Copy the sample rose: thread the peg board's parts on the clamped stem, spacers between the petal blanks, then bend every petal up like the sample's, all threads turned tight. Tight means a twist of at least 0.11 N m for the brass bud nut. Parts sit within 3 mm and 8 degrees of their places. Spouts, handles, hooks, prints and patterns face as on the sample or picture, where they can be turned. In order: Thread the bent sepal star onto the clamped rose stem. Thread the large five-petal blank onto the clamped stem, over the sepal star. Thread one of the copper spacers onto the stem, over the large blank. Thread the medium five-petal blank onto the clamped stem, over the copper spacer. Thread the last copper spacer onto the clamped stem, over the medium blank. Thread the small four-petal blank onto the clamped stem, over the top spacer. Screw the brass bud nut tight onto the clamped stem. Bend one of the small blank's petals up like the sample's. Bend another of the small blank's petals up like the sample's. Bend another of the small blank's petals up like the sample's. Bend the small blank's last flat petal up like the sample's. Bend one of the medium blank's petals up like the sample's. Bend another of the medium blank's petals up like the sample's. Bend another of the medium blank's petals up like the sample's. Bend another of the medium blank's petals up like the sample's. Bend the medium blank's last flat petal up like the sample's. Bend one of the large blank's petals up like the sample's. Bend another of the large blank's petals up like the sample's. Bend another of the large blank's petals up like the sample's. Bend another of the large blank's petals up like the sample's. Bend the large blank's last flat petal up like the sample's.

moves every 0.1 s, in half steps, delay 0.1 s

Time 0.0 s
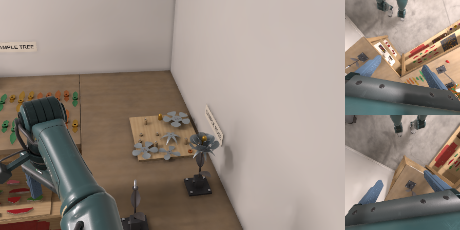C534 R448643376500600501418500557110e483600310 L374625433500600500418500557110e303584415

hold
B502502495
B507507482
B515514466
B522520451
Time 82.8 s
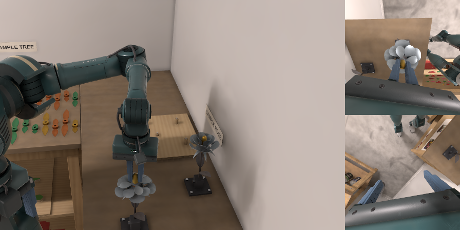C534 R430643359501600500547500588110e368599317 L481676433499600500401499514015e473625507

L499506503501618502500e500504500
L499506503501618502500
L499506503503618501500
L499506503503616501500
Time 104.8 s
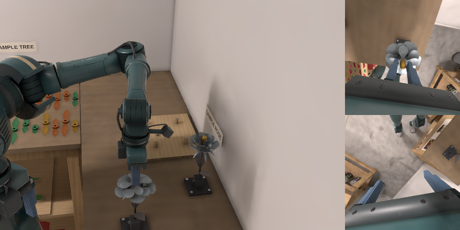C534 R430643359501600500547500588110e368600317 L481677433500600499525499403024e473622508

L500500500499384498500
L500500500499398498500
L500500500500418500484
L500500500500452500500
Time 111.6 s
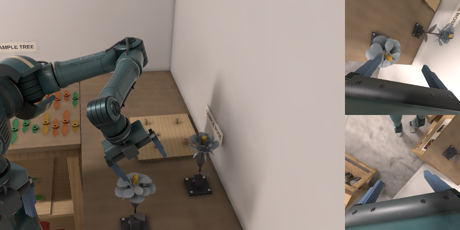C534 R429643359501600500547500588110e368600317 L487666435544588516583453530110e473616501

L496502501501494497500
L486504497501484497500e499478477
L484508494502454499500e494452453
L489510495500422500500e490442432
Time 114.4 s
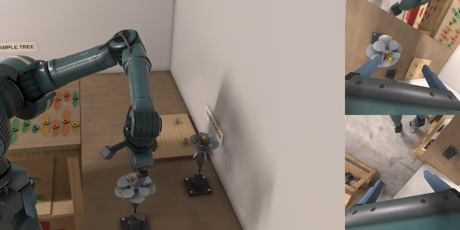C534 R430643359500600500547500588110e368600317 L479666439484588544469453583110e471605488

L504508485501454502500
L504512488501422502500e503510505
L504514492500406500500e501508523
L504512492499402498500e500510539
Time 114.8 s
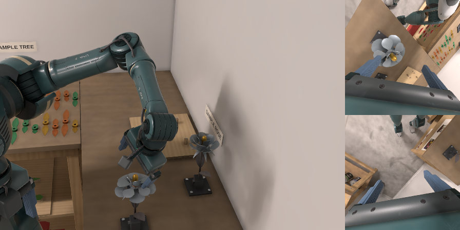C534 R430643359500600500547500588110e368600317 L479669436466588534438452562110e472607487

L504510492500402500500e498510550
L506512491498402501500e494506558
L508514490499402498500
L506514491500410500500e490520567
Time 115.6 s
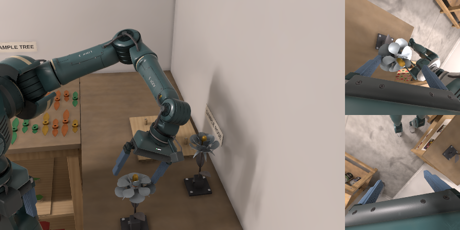C534 R430643359501600500547500588110e368600317 L480674433455588484417453470110e470612507

L491498497
L485492496
L484482494
L484470494
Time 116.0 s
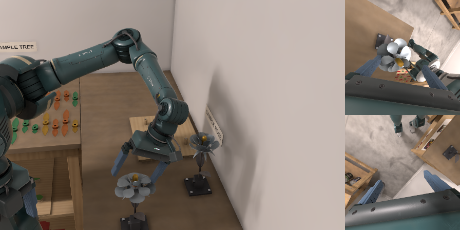C534 R430643359500600500547500588110e368600317 L479674432456588484417453469110e470612507

L478462493
L472464490
L469474490
L470484489
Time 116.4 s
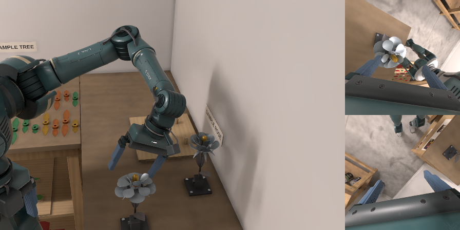C534 R430643360500600500547500588110e368600317 L477668432457589484417454469110e469609508

L478492493
hold
hold
L501500502498498504500
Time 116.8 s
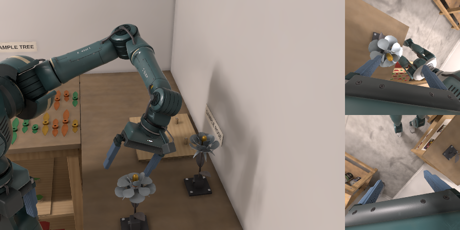C534 R430643360500600500547500588110e368600317 L475667431457589484417454469110e469608508

L511502505498486504500
L515508504498454501500
L512512504500422500500
L509512503500406500500
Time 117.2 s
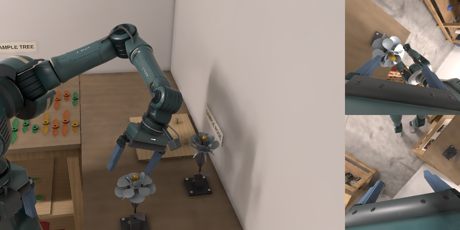C534 R430643359500600500547500588110e368600317 L477668431461588473427453450110e468610512

L508512504498402501500e468528573
L508512504498402501500e469530565
L511512505500406500500
L512510507500410500500
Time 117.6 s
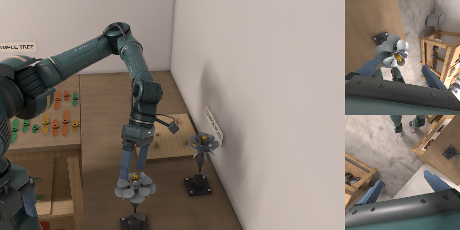C534 R430643359500600500547500588110e368600317 L479671432489588454479452415110e461614527

L508510509498414501500
L508514502498432501500
L510518493500462500500e508498487
L508516490501484502500e511502488
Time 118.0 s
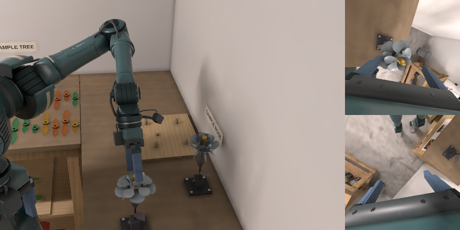C534 R430643360501600500547500588110e368600317 L481673433515588454526452417110e457613531

hold
L502500492
L503496486
L506486484e509506492
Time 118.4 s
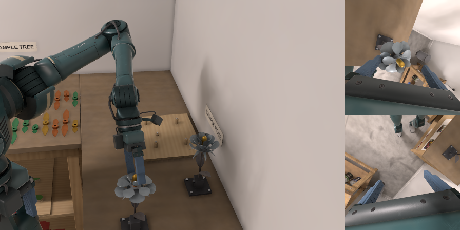C534 R430643360501600500547500588110e368600317 L481674432516588456530453417110e459613529

L505476487e507508495
L508464483
L510460476
L511466470
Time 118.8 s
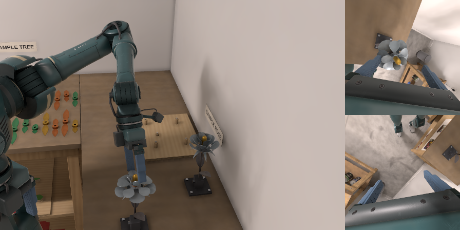C534 R430643360501600500547500588110e368600317 L482670431515589457531454417110e460613528

L512478468
L509488474
hold
hold
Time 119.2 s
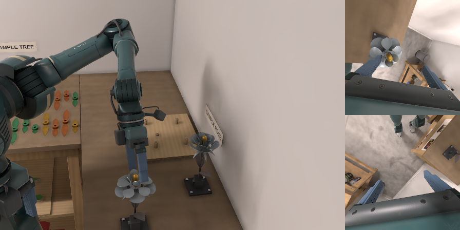C534 R430643360501600500547500588110e368600317 L483667427516589457531454417110e461610524

hold
L500498500
L497502509496502498500
L494516526497510499500
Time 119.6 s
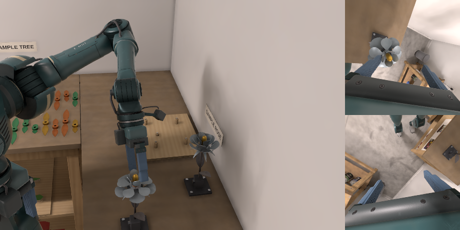C534 R430643359500600500547500588110e368600317 L483666427516588456530453417110e461611525

L490532538500516500500
L488540535500518500500
L491538523500518500500
L496530505
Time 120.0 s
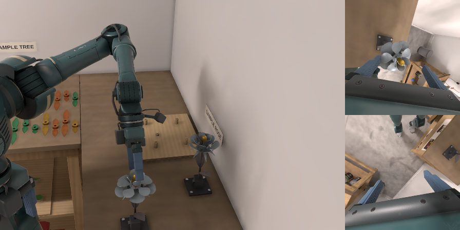C534 R430643360501600500547500588110e368600317 L481673434511588454520452415110e458617532

L501520494500504500500e507512495
L501510494e505508497
L501502497e503506498
L501494494e504498495
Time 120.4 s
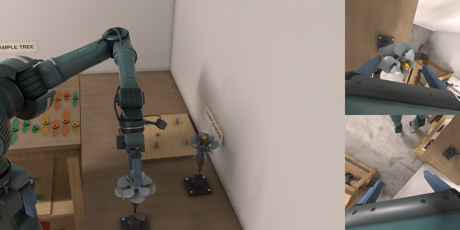C534 R430643359500600500547500588110e368600317 L481677433510588453517452414110e459620532

L502490489
L504482488
L504472488
L506462484
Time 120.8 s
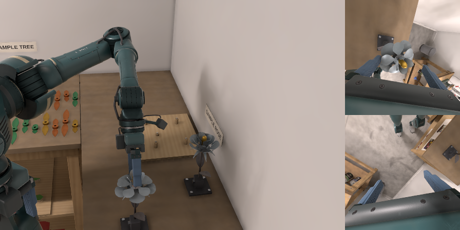C534 R430643360500600500547500588110e368600317 L481675433508589454518454413110e460619531

L507464478
L507470475
L507480478
L506488484
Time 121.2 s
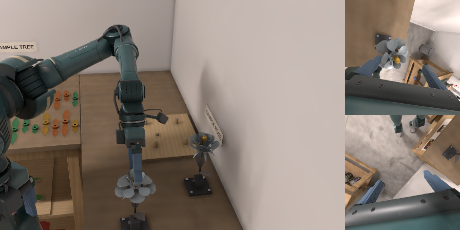C534 R430643360501600500547500588110e368600317 L481670430509589455518454413110e460617529

hold
hold
hold
L503498501496502498500
L501500509496510498500
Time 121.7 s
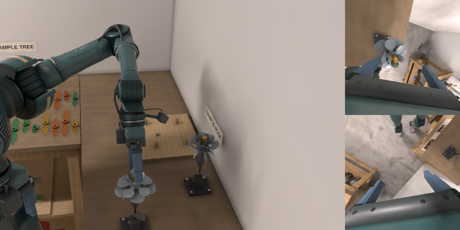C534 R430643360501600500547500588110e368600317 L481669430509589455518454413110e461616528

L500506514497534499500
L500510514500560500500
L503512508500578500500
L502514503500586500500e525504466
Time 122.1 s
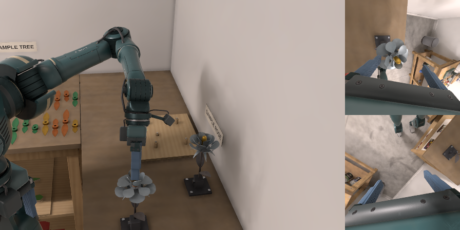C534 R430643359501600500547500588110e368600317 L481670432498588453496453412110e460619530

L503514505500588500500e528500459
L505512507499586498500e531500450
L503514508499582498500
L501516504500572500500
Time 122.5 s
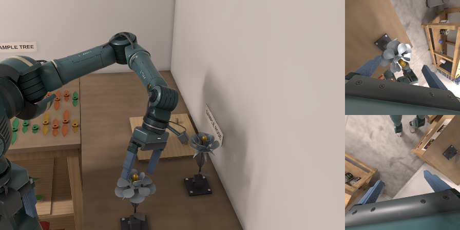C534 R430643359501600500547500588110e368600317 L482673433469588463444452433110e466620521

L496518501500546500500
L492516496500518500500
L493508497
L494502499
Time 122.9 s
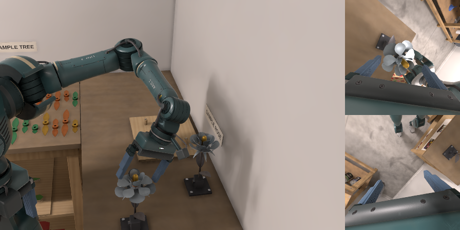C534 R430643359501600500547500588110e368600317 L482676433458588476424452457110e470622513

L493496497
L491492494
L491482494
L488470493500502500500
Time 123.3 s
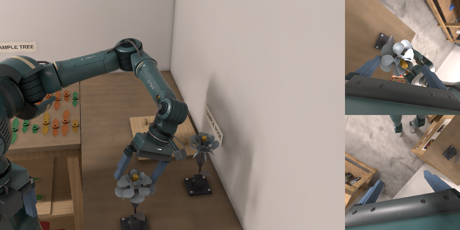C534 R430643359500600500547500588110e368600317 L481676433458588476424452456110e470621513

L483464492
L478466489
L477472487
L477480487
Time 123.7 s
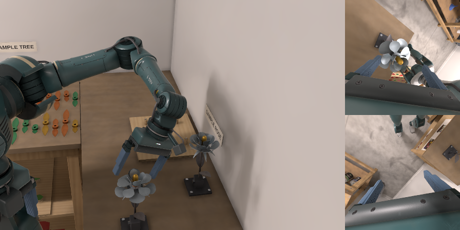C534 R430643360500600500547500588110e368600317 L480671432460589477423453456110e470619513

hold
hold
hold
L500500500499502498500
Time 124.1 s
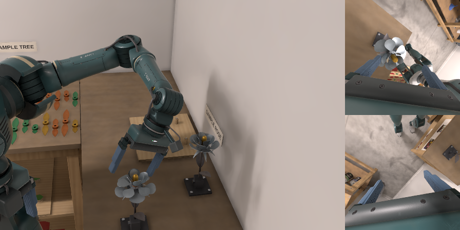C534 R430643360500600500547500588110e368600317 L478669431460589477423454456110e470618513

L507504507500508490500
L510512510506522467500e494480502
L505518511514536439500
L499518506517546423500
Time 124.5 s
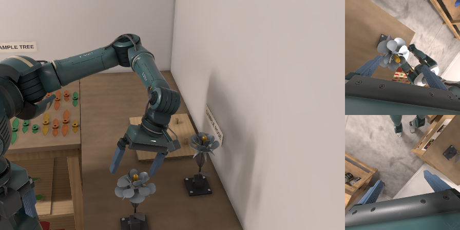C534 R430643359500600500547500588110e368600317 L479670433469593482415464462110e469616513

L497516502518548417500
L498512501518546420500
L502510499515544427500
L508514497510530452500
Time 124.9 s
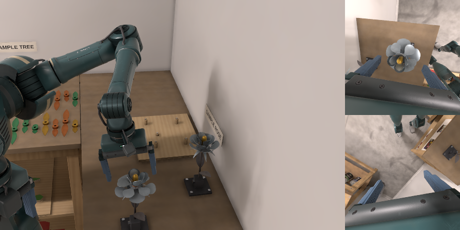C534 R430643359500600500547500588110e368600317 L479674434525597497403524495110e468609510

L512516497504514478500
L512512499
L506504501
L507496500500500500500
